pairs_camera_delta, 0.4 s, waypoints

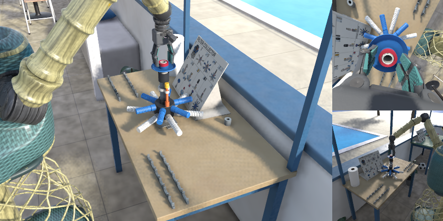R -13 -231 1442, 2 82 57, -93 23 -30, 60. Base. Camera 1775, -2 -82 -57

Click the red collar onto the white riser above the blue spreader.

position x=-9 y=-10 z=-43 grip=+20
